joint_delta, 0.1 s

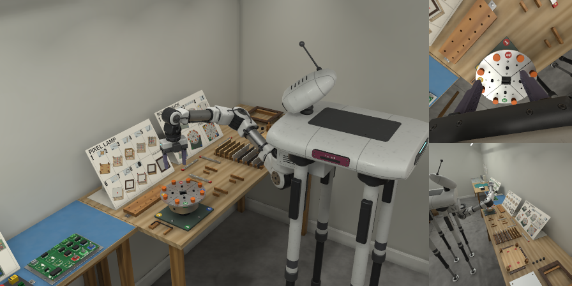R joints 26 112 -73 95 -65 104 105, 669 210 1084, -1 0 -100, -50 -87 0, 72. Torso joints 580. Base. Camera -488 1559 2063, 51 -73 -45, -82 -57 -2

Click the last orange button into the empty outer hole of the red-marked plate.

R496527524492530519515538
